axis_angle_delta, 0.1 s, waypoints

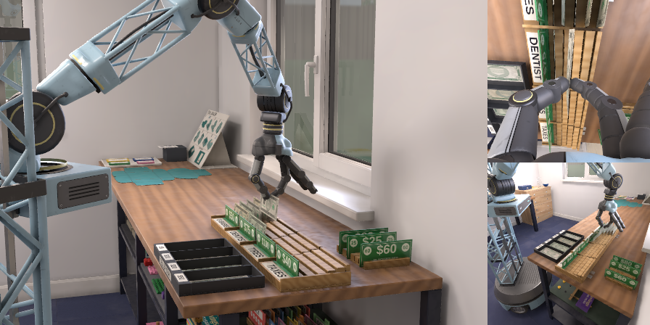R 760 -146 152, -3 4 -100, 80 -60 -4, 0, tips 0 -11 175, 30 125 157, 0 11 178, -30 125 157. Base. Camera -819 -1223 539, 79 59 -15, 60 -80 0

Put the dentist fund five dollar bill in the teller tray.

position: 0.2 0.1 2.3; rotation: -0.67 -0.74 0.00 2.2; thumb: 0.0 0.1 -0.1; index: 0.0 0.0 0.1; middle: 0.0 -0.3 -0.1
base: 0.0 0.0 0.0
